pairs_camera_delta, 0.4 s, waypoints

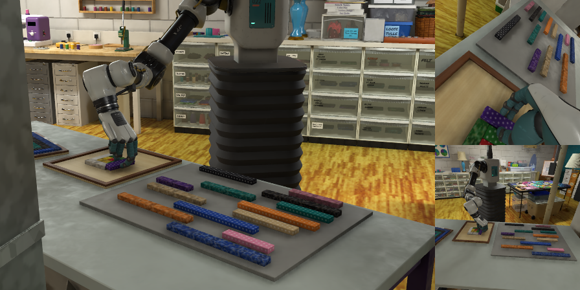R -261 41 1502, -17 89 42, 74 40 -54, 18, tips 15 30 124, 24 63 126, 6 63 125, -10 43 57, -22 41 52. Base. Camera 1316, 0 -96 -27

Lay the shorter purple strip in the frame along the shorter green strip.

position x=+0 y=+0 z=+0 grip=+1 thumb thumb_x=+0 thumb_y=-1 thumb_z=+0 index index_x=+0 index_y=+2 index_z=+0 middle middle_x=+1 middle_y=+1 middle_z=+0 ring ring_x=+0 ring_y=+0 ring_z=+0 little little_x=+1 little_y=-1 little_z=+1
